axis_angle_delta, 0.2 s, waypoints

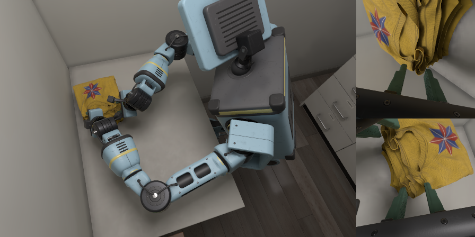R 585 115 110, 55 -17 -82, 36 -83 42, 35. L 692 199 105, 63 -39 -68, -25 72 -65, 35. Base. Camera 297 585 1053, 2 -45 -89, -98 -21 8

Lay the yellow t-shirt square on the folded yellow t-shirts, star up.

right position: -0.8 0.8 1.1; rotation: 0.84 0.52 0.17 2.6
left position: -0.8 1.1 1.0; rotation: 0.81 0.59 0.07 0.7
base: 0.0 0.0 0.0
